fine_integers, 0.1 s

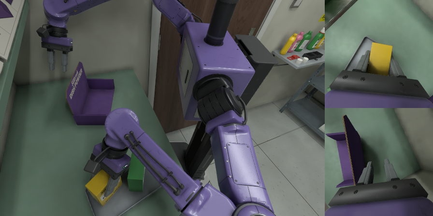R 638 -41 178, 13 42 -90, 98 5 17, 34. L 396 389 90, 30 40 -87, 80 -60 0, 49. Base. Camera 278 560 616, -10 -67 -74, -99 4 10
63775,-4118,17765,-19473,-21278,-6043,3376,39562,38904,9021,-25311,-12574,-6777,4941,0,0,0

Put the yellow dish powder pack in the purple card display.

63766,-4118,17792,-19474,-21280,-6048,3376,39590,38886,11893,-25309,-12593,-6802,3942,-11,-2,-1
